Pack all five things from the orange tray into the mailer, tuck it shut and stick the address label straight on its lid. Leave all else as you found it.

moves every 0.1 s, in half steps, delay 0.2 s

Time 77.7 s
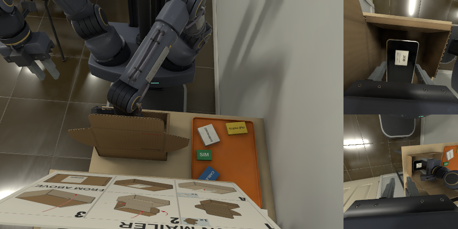C559 R428654364522597494597477496031e407615444 L479714351500600500504500600074e518624413

L501526502500500500514
L501514502500500500510
L501504502
hold
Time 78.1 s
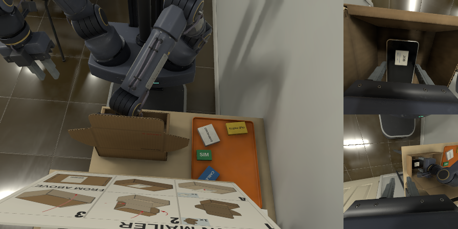C559 R428654364522597494597477496031e407615444 L479721351500600500505500600074e516626410

hold
hold
hold
hold
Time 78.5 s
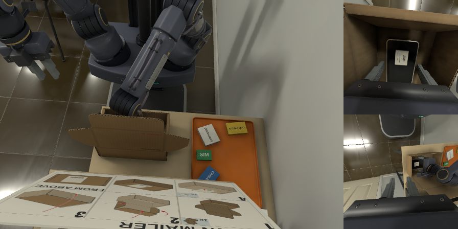C559 R428654365522597494597477496031e407615444 L479721351500600500504500600084e516626410

hold
L501470502
L502438504
L500410504
L505404506500502500487
L525416505500512500500
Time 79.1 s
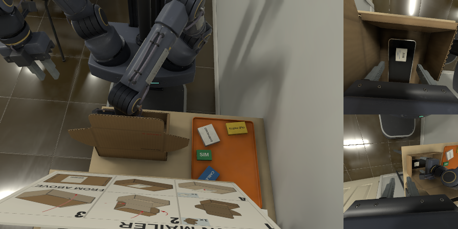C559 R428654365522597494597477496031e407615444 L479712351500600500504500600084e517625412

L550440506500522500500
L570470505500532500500
L576490509502536499500
L578500508502538499500
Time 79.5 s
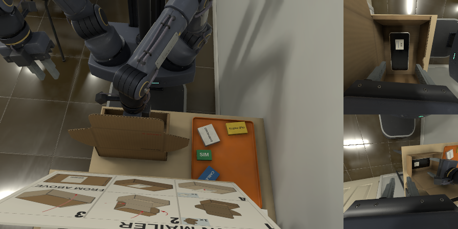C559 R428654365522597494597477496031e407615444 L486697352500600500516500599072e523620417

L578502508500538500500
L578502508500536500500
L576502509500536500500
L577504506500538500500
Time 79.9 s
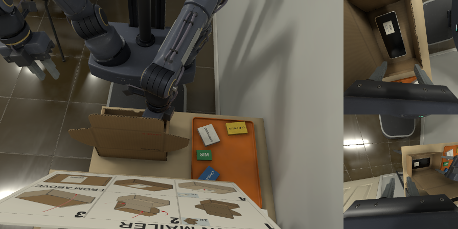C559 R428654364522597494597477496031e407615444 L502697353500600500543500590071e534618421

L577506506500538500500
L575508507500536500500
L576512509499538498500
L574516510499538498500
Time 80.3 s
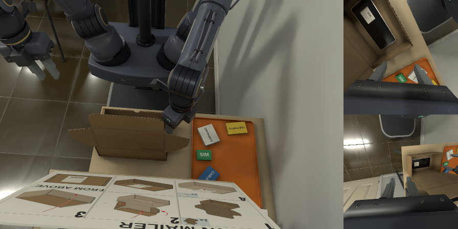C559 R429654364522597494597477496031e407615444 L519698354500600500566500575071e543617424

L574520510500538500500
L572524509500536500500
L567526509500536500500
L555522508499530498500
